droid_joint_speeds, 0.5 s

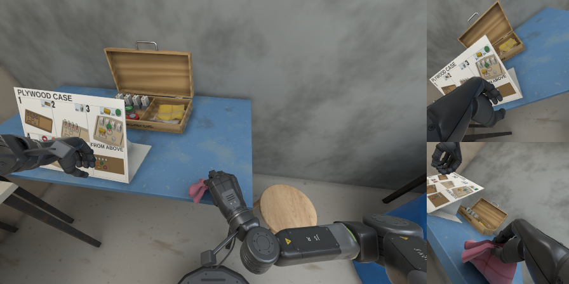R joints 45 35 -91 134 -42 -72 82, 379 13 96, 66 32 -68, 62 29 73, 1, tips 16 37 125, 24 52 126, 4 53 126, -13 48 122, -27 49 109. L joints 88 91 -77 137 65 -71 54, 376 343 178, 0 0 -100, -100 -8 0, 16, tips 15 -31 124, 21 -62 125, 4 -63 125, -13 -63 121, -28 -65 109. Torso joints 251. Base. Head 0 42. Camera 112 2 560, 69 0 -72, 0 -100 0

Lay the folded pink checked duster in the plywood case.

[0.22, 0.11, 0.25, -0.02, 0.40, -0.05, -0.03, 1.00, 0.000, 0.000, 0.000, 0.000, 0.000, 0.000, 0.000, 0.000, 0.000, 0.000, 0.000, 0.000, 0.000, 0.000, 0.000, 0.00, 0.00, 0.00, 0.00, 0.00, 0.00, 0.00, 0.83, 0.000, 0.000, 0.000, 0.000, 0.000, 0.000, 0.000, 0.000, 0.000, 0.000, 0.000, 0.000, 0.000, 0.000, 0.000, 0.000, 0.000, 0.000, 0.000, 0.00, 0.00]
